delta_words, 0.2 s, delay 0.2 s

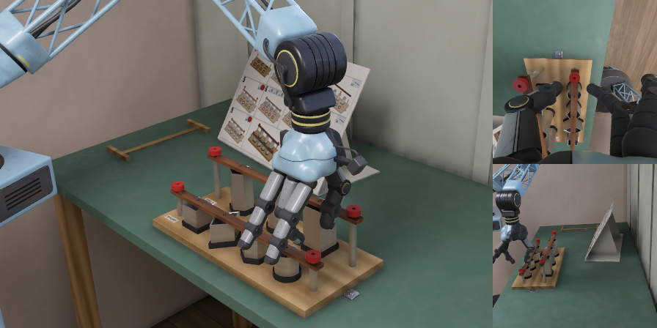R 83 572 963, 1 100 0, -76 1 -65, 44, tips 0 -35 175, 30 118 162, 0 33 178, -30 119 162. Base. Camera 719, -2 43 90, 100 5 0

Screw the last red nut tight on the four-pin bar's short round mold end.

R left 1 up 83 away 1 tipaway 0 open 3t500498500i500506495m500501500r500504496 B500500500
